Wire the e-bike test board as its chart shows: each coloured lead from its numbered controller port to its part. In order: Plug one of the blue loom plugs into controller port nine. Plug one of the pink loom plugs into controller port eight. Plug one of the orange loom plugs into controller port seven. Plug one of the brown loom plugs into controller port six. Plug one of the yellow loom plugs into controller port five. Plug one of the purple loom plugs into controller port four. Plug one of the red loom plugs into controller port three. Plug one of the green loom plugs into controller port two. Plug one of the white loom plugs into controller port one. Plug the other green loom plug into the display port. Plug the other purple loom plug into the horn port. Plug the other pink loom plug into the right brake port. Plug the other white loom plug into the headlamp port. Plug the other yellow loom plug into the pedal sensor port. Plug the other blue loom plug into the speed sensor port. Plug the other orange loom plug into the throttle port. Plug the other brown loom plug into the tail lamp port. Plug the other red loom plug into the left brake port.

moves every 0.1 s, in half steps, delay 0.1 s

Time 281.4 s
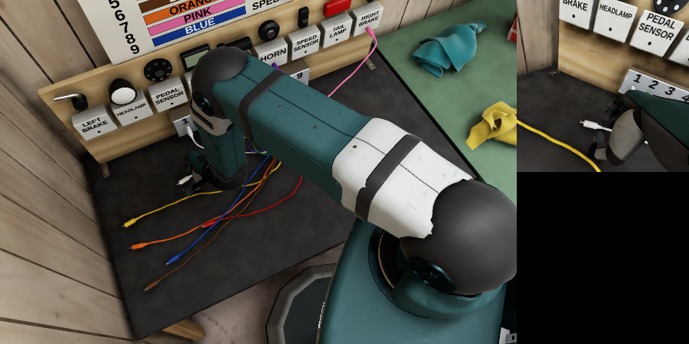C564 R447741363463592489465497594012t518528606i517567607m506543574e488607336

hold
hold
R486512505500498500500
R473524512500496498500
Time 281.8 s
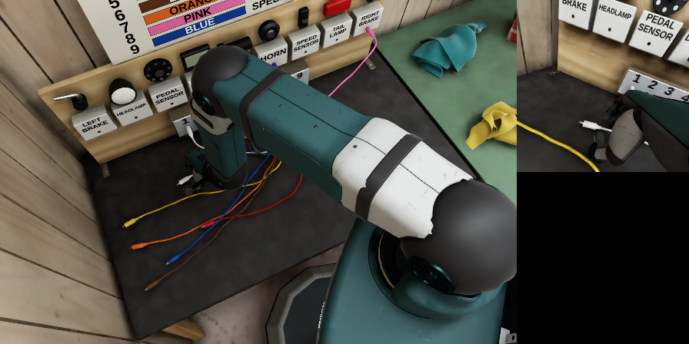C564 R447741363463592489465497594012t518528606i517567607m506543574e488607336

R473530512
R481530509500498498500
R490528505
R498522502
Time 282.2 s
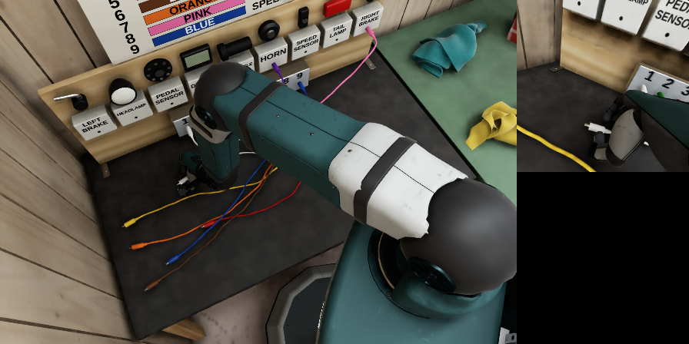C564 R442747365464593488463498593012t518528606i517567607m506543574e488614334

R502512500
hold
Rt500504501i501495500
hold
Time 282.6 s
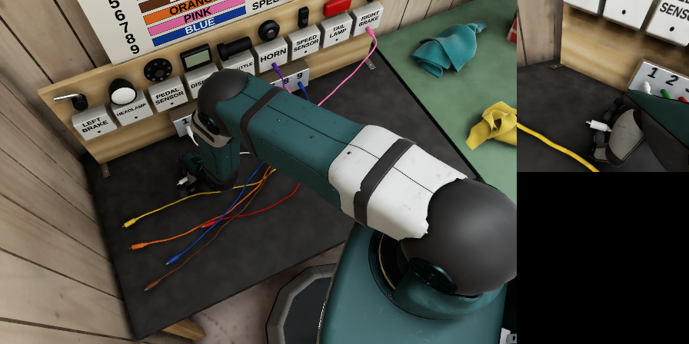C564 R441749365464593488463498593012t518528605i517567607m506543574e488616334

hold
Ri500495500
hold
Rt499502500i500496500
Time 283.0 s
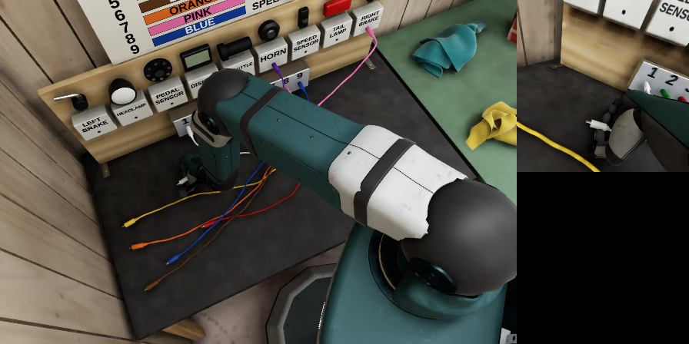C564 R442749365464593488463498593005t519532606i518561608m506543574e488616334

Rt499503500i501495500
hold
Ri500498499
Rt500509496i501492495m500500497
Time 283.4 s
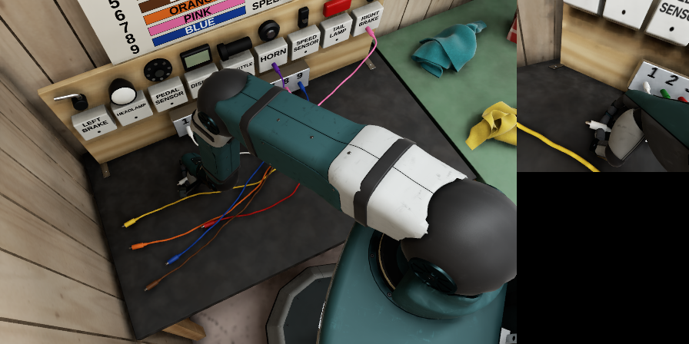C564 R442749365464593488463498593002t519533606i519557608m506543574e488616334

Rt501516491i503486490
Rt502518489i504484489m500500497
Rt501519489i503484490m500500497
R500498502t501518490m500500497
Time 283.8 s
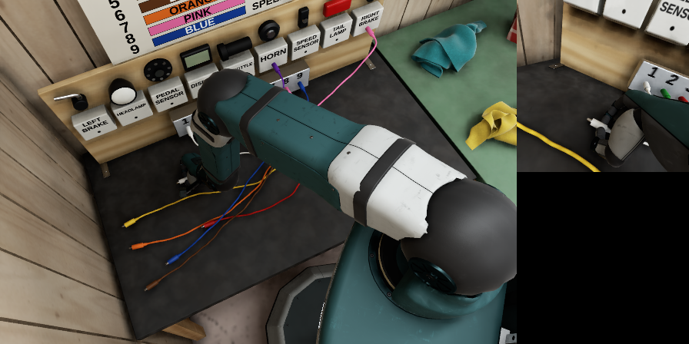C564 R442749365464593488463498593000t519535605i519556606m506543572e488617334

R500494502t501516492i503485492m500500497
R500488500m500500497
R500480500t500511494i501489494m500500497
R498470500t500508496i501493496m500500497
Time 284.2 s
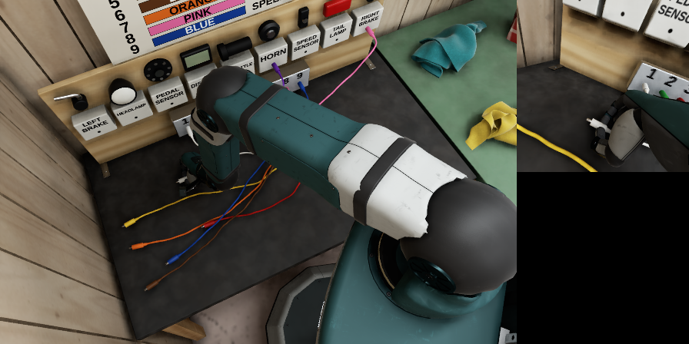C564 R442748366464593488463498593000t519535606i519556607m506543568e488615334

R500468500m500500497
R498478500m500500497
R500492500m500501498
hold
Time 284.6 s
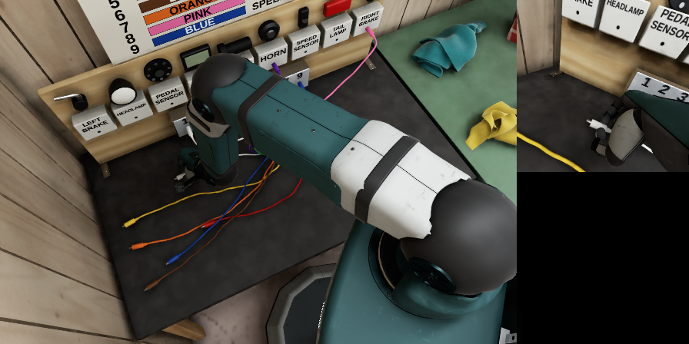C564 R441743366464593488463497593000t518535606i519556607m506544564e487610335

hold
R498470498494506502500
R496436496486514505500
R494408496479520506500t502509495i502492496m500501499
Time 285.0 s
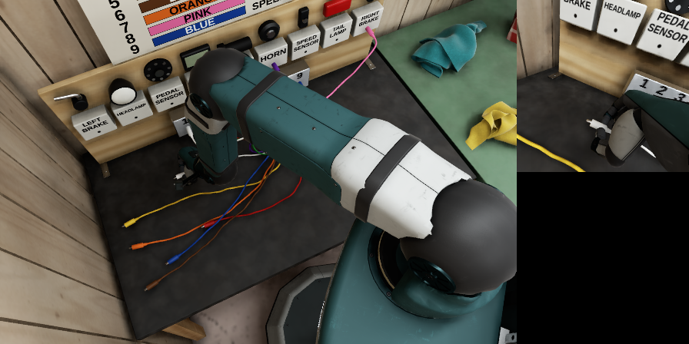C564 R441738366463592486465500594000t518535606i519556607m506544563e487607335

R494400494477524506500t502511494i502490495
R492406495475526506500t502513492i502488494
R490422497473528506500t502515491i502487492
R488440499473528506500t502517490i502485491
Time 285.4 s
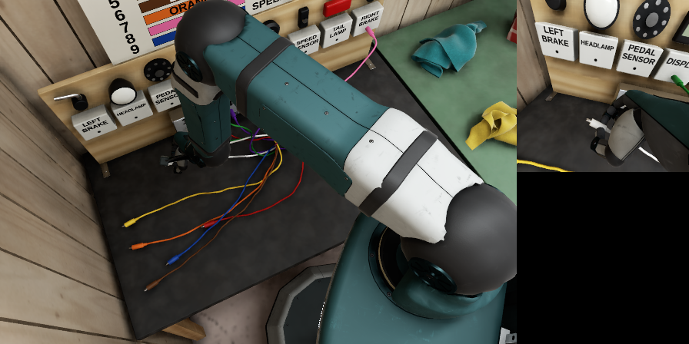C564 R440719364455587479482514597001t519535606i520556607m506545562e487587334

R488452501473530506500i501486491
R488462503476530504500t501514492i502488493
R488470503476530504500t501512493i502489494
R488476503476530504500t501508496i501493497
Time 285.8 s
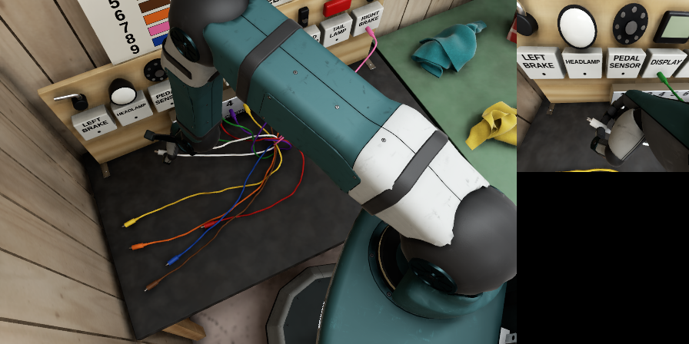C564 R437710364447581474502532595000t519535606i519556607m506545562e488577332

R488480505478530504500
R488484505478530502500
R488486505478532502500
R488490505478532502500
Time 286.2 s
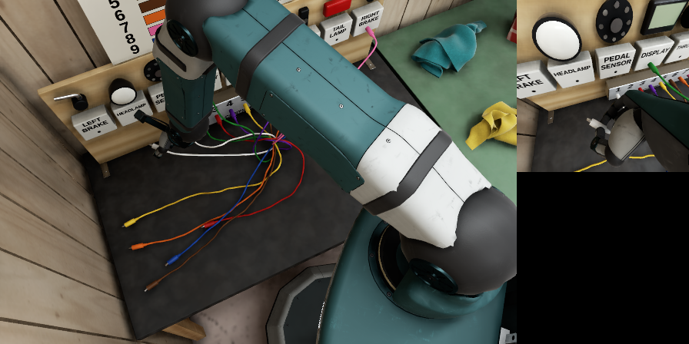C564 R434705365439575474521547586001t519535606i519556608m506545562e488573331

R488494505480532500500
R488494505480532500500
R488494505480534500500
R488496505480534500500
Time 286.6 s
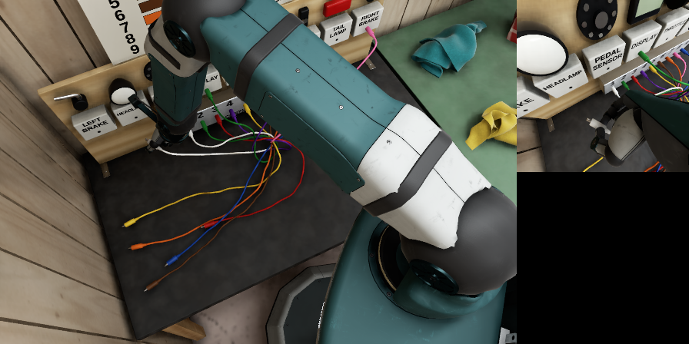C564 R431704366432570479539559570001t519535606i519556608m506545562e488572330

R486496505482534499500
R483496507482534499500
R483496507482534499500
R483496511482534497500
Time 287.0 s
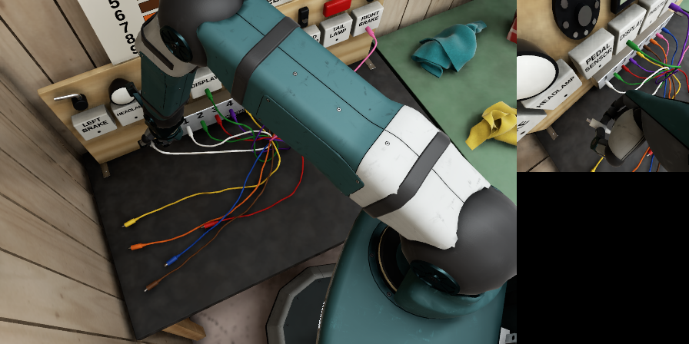C564 R429703368428568486553566553001t519535606i519556608m506545562e487573329

R481496517484534497500
R476498526486532497500
R473502534488528495500
R477506536492518497500
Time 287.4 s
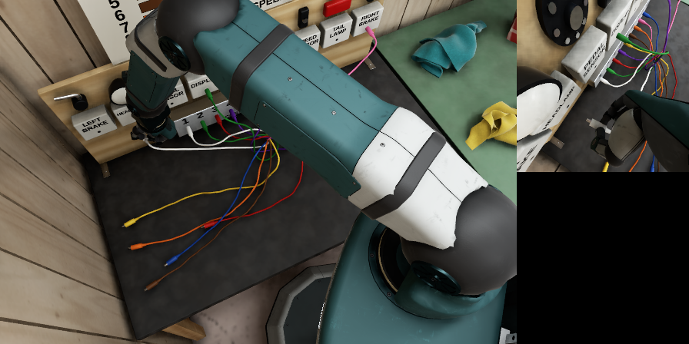C564 R424702371428569496565570530001t519535606i519556608m506545562e486576329

R483506533
R490502519500502500500t501510494i502490494
R497500508t501512493i502489493
Rt501514492i502487492
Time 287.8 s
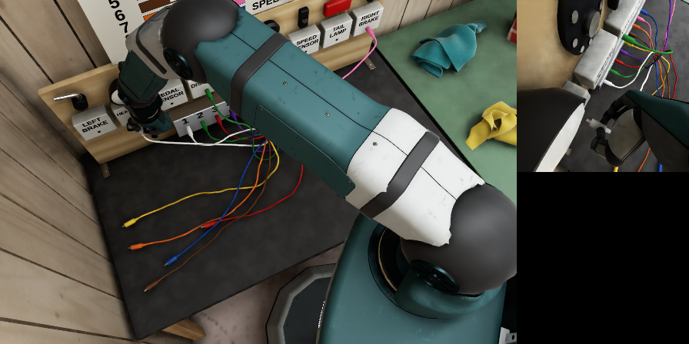C564 R421704378429570499568570523001t519535606i519556608m506545562e485582330

R500500500t502516490i503485490
Rt502517489i503484489
Rt502518488i503483488
Rt502518489
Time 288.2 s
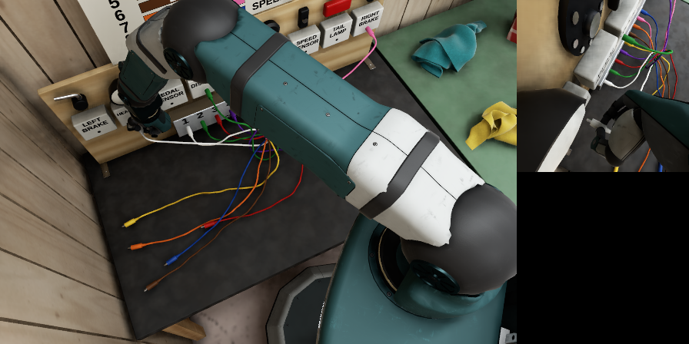C564 R421703378428570499568570523000t519535606i519556608m506545562e485582330

R498500498
hold
hold
hold
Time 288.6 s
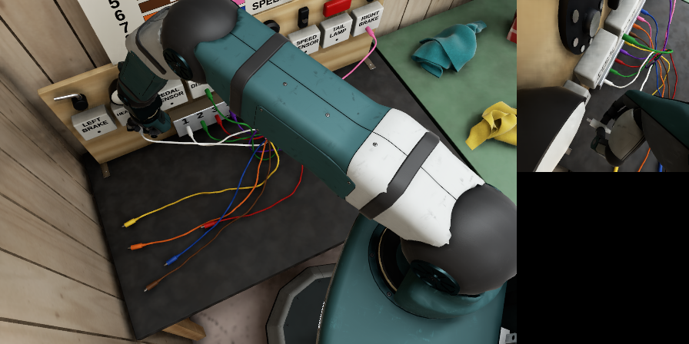C564 R421703377428570499568570523000t519536606i519556608m506545562e485582330

hold
R500500504
R497500508502498500500
R497500510
R497500512502498502500
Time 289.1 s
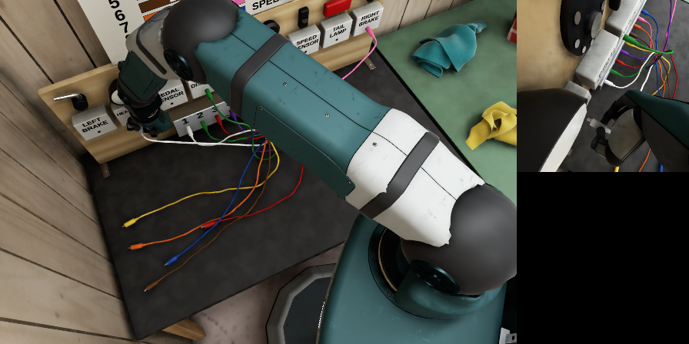C564 R420704378428570499568570523000t519536606i519556608m506545562e485582331

R495500512502498502500
R495500510502498500500
R495502508
R498506504
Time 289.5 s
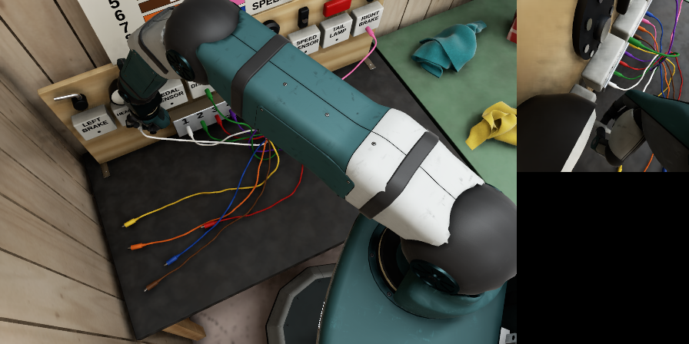C564 R420703380428569499567570525000t519536606i519556608m506545562e485583331

R498508502
R498510500
R498508502
R498504504500500500500
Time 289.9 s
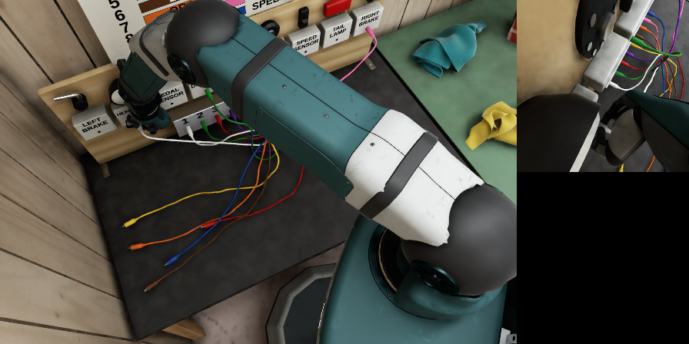C564 R419705381428569499567570526000t518536606i519556608m506545562e485585332

R498498506
R497496508502498500500
R497494510
hold
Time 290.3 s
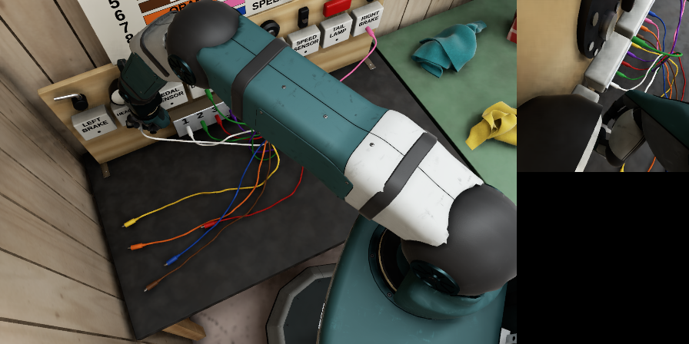C564 R419705381428569499566570527000t518536606i519556607m506545562e485585332

R496496506
hold
hold
R496496506
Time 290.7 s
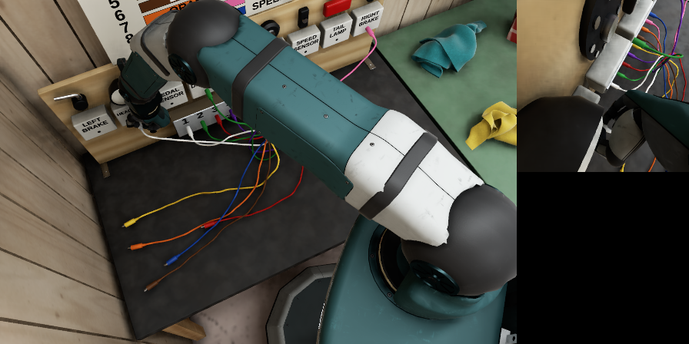C564 R419705382428569499566570527000t517536606i519556607m506545562e485585332

R493494509
R491494511
R491496515
R489496517
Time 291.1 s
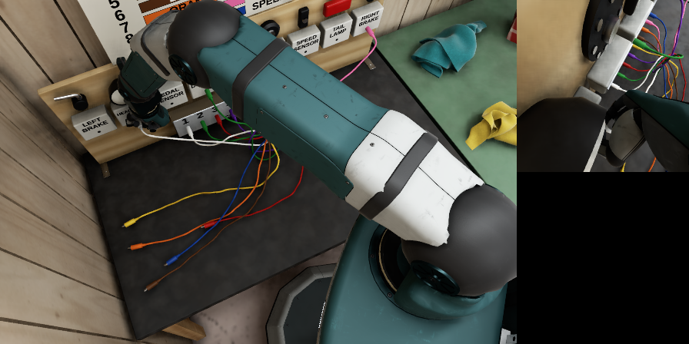C564 R419704382428569499566570527000t517536606i519556607m506545562e485586332

R488496519
R488496519502502502500
hold
hold
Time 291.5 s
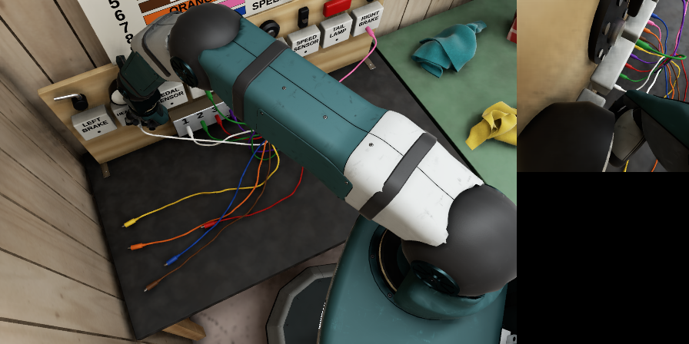C564 R418704384427569499566570526000t516536605i519556607m506545562e486587332

R493496507
R496496504t506518489i504484489
hold
R496496506500498500500t505514492i503487492
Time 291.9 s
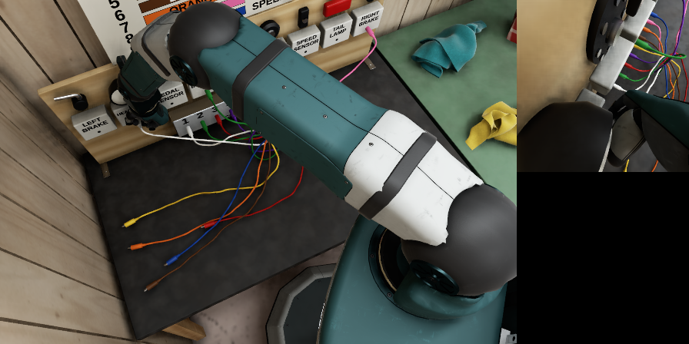C564 R418704383427568500566570526000t516536606i519556607m506545562e486586332

Rt501505498i501495498
Rt499499500i500501500
Rt499497500i500503500
Rt500495500i500504499
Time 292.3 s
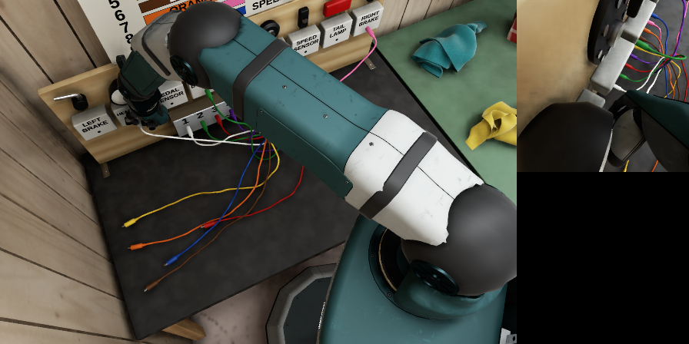C564 R418704384427569499566570527002t516535606i518558608m506545562e486586332

Rt500492500i499509499m500499505
Rt501494501i499509500m500498507
Ri499506500m500499508
R504496498i500501500m500499507
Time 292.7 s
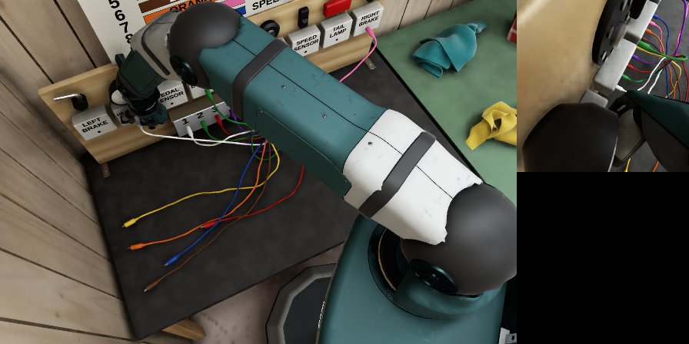C564 R418704384427569499566570527013t516528606i518567607m506544568e486587332

R514482495i500499500m500500505
R527462486500502500500
R536442471
R540432457500496500500m500500501
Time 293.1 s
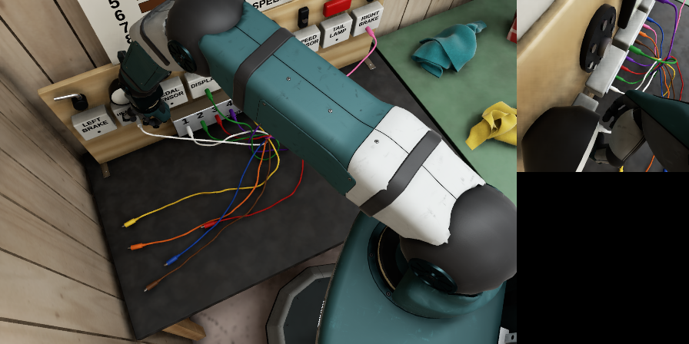C564 R421699382427568500566570527013t517527607i517567607m506543573e487581332

R530440448504484500500t500501500
R516456447508474501500
R504476454512468501500
R497494462514464503500
